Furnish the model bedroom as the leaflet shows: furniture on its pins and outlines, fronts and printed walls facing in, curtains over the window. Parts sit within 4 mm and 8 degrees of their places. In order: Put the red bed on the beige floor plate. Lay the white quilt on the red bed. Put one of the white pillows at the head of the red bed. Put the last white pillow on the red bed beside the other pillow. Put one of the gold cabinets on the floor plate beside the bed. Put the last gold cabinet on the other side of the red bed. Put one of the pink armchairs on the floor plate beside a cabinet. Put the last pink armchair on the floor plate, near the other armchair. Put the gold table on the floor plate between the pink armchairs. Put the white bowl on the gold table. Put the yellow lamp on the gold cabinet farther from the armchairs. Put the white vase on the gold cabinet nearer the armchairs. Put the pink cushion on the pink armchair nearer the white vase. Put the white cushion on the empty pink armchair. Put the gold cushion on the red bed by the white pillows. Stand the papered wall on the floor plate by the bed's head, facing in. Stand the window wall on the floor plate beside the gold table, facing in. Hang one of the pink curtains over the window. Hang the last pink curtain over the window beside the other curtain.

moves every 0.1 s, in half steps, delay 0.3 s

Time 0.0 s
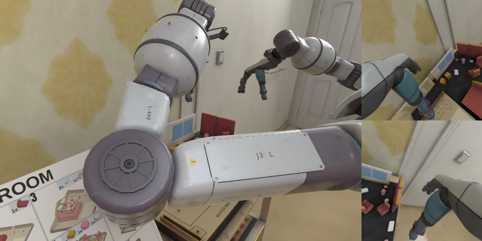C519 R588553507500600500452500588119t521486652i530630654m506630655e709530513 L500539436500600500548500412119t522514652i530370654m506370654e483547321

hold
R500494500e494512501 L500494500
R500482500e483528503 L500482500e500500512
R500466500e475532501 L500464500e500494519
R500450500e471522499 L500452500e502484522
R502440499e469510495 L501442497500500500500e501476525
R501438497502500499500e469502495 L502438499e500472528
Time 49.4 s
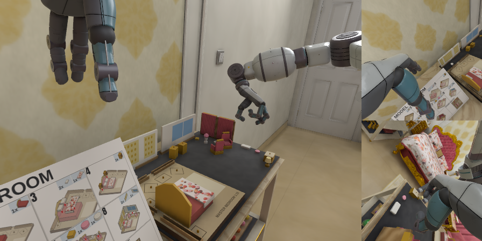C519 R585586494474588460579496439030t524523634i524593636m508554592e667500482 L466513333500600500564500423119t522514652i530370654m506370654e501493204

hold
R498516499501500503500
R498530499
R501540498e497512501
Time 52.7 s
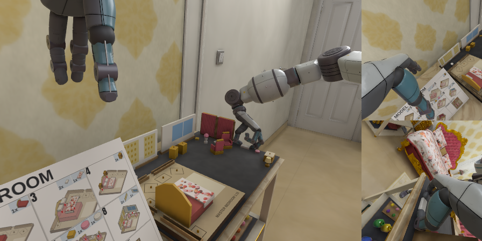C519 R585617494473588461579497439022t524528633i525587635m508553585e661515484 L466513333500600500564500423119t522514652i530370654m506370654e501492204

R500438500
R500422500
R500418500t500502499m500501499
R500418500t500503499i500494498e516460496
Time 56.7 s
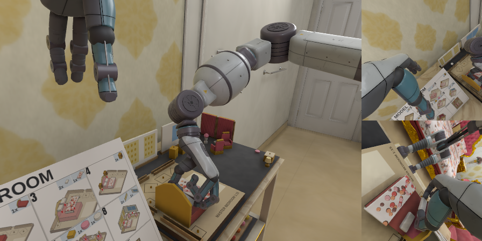C519 R508600374459587473580521444023t524528633i525587635m508556578e587497461 L466513333500600500564500423119t522514652i530370654m506370654e501493204

R497506501500504500500i501495499
R497512501499506497500
R499518502
R500518500
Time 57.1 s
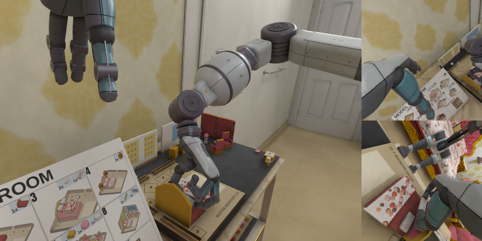C519 R508600374459587473580521444023t524528633i525588635m508556579e587497461 L466513333500600500564500423119t522514652i530370654m506370654e501493204

R500512500
hold
R502500501
hold
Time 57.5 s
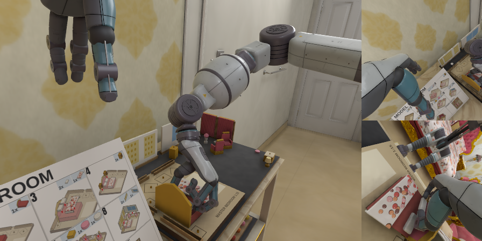C519 R508603374459587474579520442023t524528633i525588635m508556579e586499461 L466513333500600500564500423119t522514652i530370654m506370654e501493204

hold
Rt500501499i500497499
Rt499500500i500499500
Rt500499500i500501500
Rt500499500
Rt500499500i500501500
Rt500498500i500501500
Rt500496501i500504500
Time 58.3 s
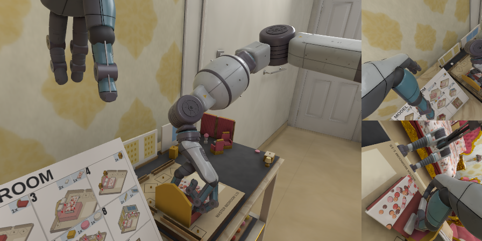C519 R508603374459587474579520442025t524527634i525589636m508556579e586499461 L466513333500600500564500423119t522514652i530370654m506370654e501493204

Rt500496501
Rt500498500m500499504
Rt500500499m500499505
R500492504i499500500
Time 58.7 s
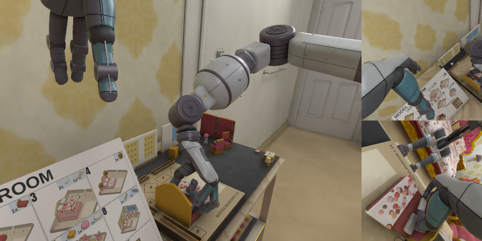C519 R508603374459587474579520442028t524525634i525591636m508556579e586499461 L466513333500600500564500423119t522514652i530370654m506370654e501493204

R497476512503500499500i499500499
R495460532505496496500m500500503e509468501
R494452554509494493500m500499506e508460498
R492456565510492492500m500499506e508464498
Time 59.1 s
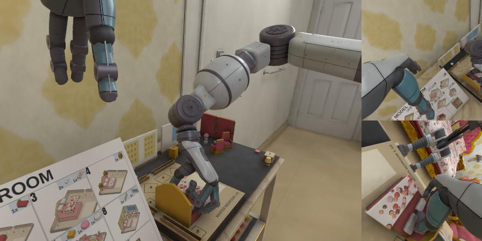C519 R508603374459588474579520442031t524523634i525593636m508555584e587499461 L466513333500600500564500423119t522514652i530370654m506370654e501493204

R492468558509494493500m500500505e505476499
R495484539506496494500m500500503e501488498
R499496518m500500502e498494496
R500500504
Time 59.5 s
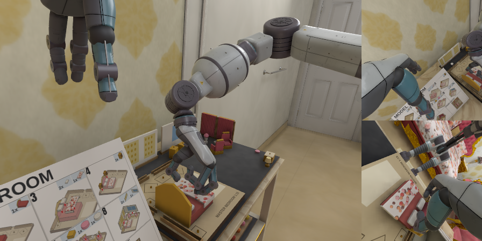C519 R507594384463590477582520446030t524523633i524593635m508554589e589492461 L466513333500600500564500423119t522514652i530370654m506370654e501493204

Rm500500501
hold
Ri500500501
Rt501498504i499504507
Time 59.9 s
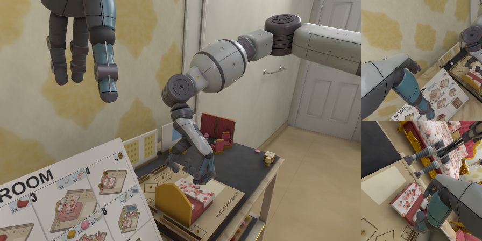C519 R507592389466591478583519448030t524523633i524593635m508554592e589491461 L466514333500600500564500423119t522514652i530370654m506370654e501493204

Rt500489514i497515516
Rt500475519i497528517
Rt499468514i499527511
Rt499476505i501520502
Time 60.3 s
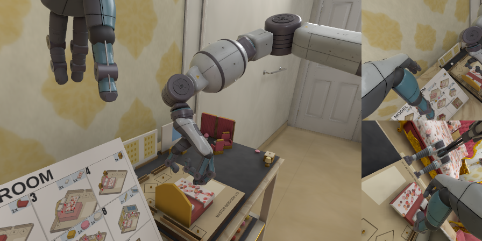C519 R507592389466591479583519448032t524522636i524596640m508554593e589490461 L466513333500600500564500423119t522514652i530370654m506370654e501493204

Rt498488500i501508499
Rt498495499i500503499
hold
R499498502t499501500i499493501
